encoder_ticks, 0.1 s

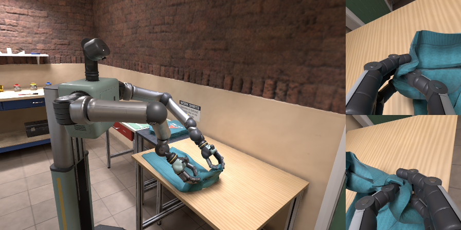R joints 94 0 -129 99 -69 -52 -42, 605 -35 95, 79 -9 -61, -36 -87 -34, 3, tips 0 -12 145, 23 -2 145, 0 9 148, -23 1 146. L joints 75 37 -101 83 -16 -17 148, 743 106 97, 66 -40 -63, -73 -54 -42, 0, tips 0 5 144, 23 3 143, 0 -13 149, -23 3 144. Torso joints 790. Base. Camera 593 -994 737, -12 95 -30, 99 13 4
3122,2046,580,3177,1267,1458,1571,3,0,-12,145,23,-2,145,0,9,148,-23,1,146,2901,2472,894,2992,1863,1859,3734,0,0,5,144,23,3,143,0,-13,149,-23,3,144,790,0,0,2048

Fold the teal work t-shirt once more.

3096,2031,591,3164,1211,1424,1603,0,0,6,137,23,-8,142,0,-5,143,-23,-7,143,2892,2486,890,3003,1897,1857,3717,0,0,-7,136,23,4,142,0,2,142,-23,5,142,791,0,0,2048
